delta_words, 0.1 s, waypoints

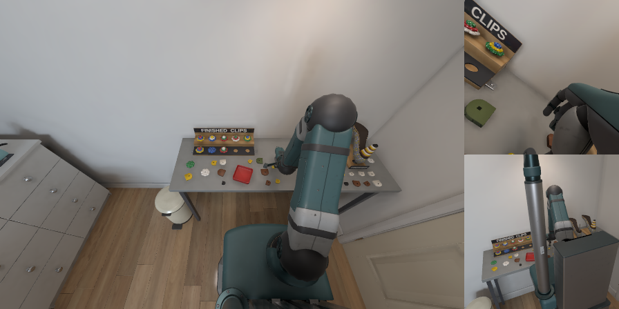R 258 741 540, 4 96 26, 20 -27 94, 38, tips 15 11 114, 15 83 116, 6 44 74. Base. Camera 802, 0 79 61, 100 0 0

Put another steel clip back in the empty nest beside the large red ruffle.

R right 50 down 18 near 14 tipnear 1 cw 5 tipright 1 open 1t501499500i500501500m500500500 B500500500
